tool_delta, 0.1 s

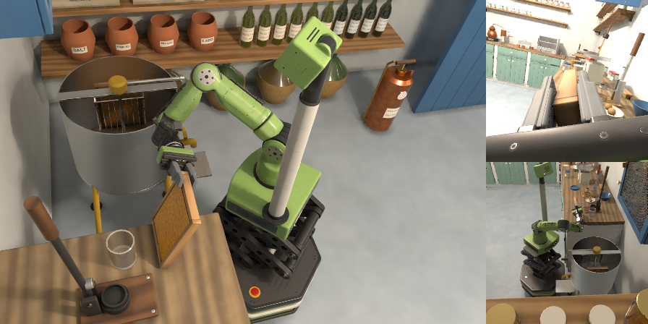R -43 942 709, 36 -23 -91, -89 -37 -26, 28. Camera 2001, 8 77 64, 99 -11 0

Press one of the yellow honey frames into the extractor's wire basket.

R495537498493500517472
